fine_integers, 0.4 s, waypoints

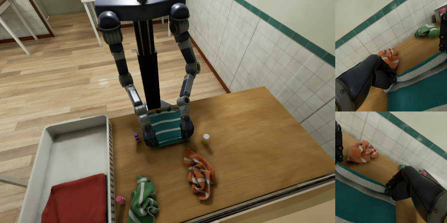R 640 -97 845, 41 17 -90, 91 0 42, 3, tips 18 32 125, 23 50 125, 3 51 127, -12 47 122, -28 48 109. L 641 84 846, 41 -17 -89, -91 1 -42, 0, tips 16 -34 125, 21 -50 125, 3 -49 127, -12 -47 122, -28 -49 109. Base. Camera 1045 -125 1733, -58 15 -80, 26 96 -1
63981,-9735,84522,20132,20806,6230,302,1777,3209,12520,2293,4957,12548,312,5066,12733,-1248,4734,12202,-2791,4845,10912,64138,8429,84577,-19992,20892,-6259,16,1640,-3419,12458,2139,-4975,12547,325,-4894,12653,-1243,-4720,12184,-2760,-4885,10924,0,0,0

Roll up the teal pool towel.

63338,-9722,84798,18722,19630,7756,0,1667,5143,11863,2016,3823,12091,437,4207,12288,-1247,4779,12205,-2768,4920,10911,63417,8362,84862,-18660,19748,-7865,0,1896,-6768,10939,1907,-3099,11622,483,-3873,12060,-1240,-4782,12176,-2751,-4918,10917,-21,5,0
